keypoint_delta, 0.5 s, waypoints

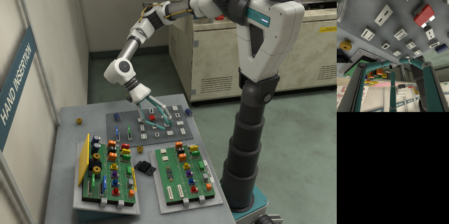R -17 827 975, 60 74 -30, 75 -40 52, 36, tips 0 -15 200, 25 14 200, -25 15 200. Base. Camera 892, 0 61 79, 100 1 0

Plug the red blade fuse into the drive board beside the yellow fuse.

R461517507t500500500i500500500m500500500 B500500500
